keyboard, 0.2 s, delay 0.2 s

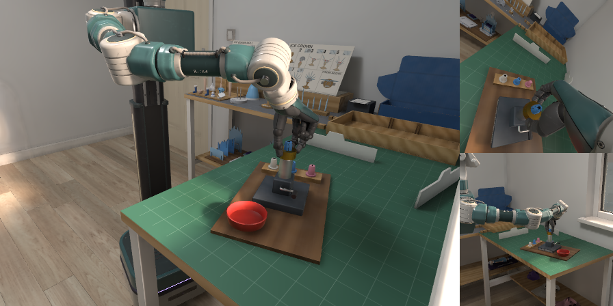R 145 237 602, 1 100 1, 76 -1 65, 38, tips 17 20 124, 24 73 125, 6 73 126, -10 43 56, -22 42 50. Camera 1179, 1 39 92, 100 -4 0

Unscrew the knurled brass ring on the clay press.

> e17 z11 thumb 0 -4 0 index 0 2 0 middle 0 4 0 ring 0 -1 6 little 0 -1 3
